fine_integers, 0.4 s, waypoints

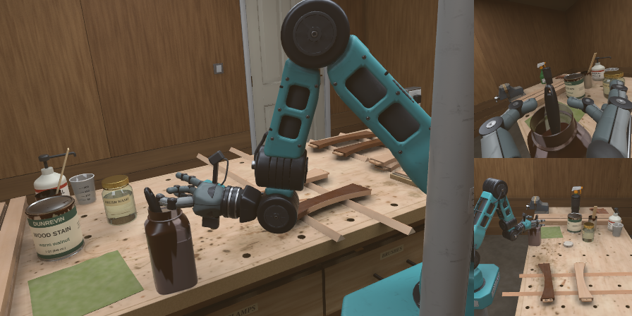R 350 429 193, 61 78 13, 79 -59 -15, 39, tips 0 -28 108, 19 80 113, 0 25 109, -19 78 116. Camera -331 564 456, 88 -39 -29, -43 -90 -9
35039,42881,19328,-15658,-6288,-16531,3872,0,-2848,10794,1934,8004,11342,0,2504,10930,-1935,7776,11555

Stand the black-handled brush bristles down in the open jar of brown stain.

33979,41681,25757,-16851,-6808,-15746,6994,0,-4600,12155,1935,8528,10894,0,4113,12176,-1935,8324,11116
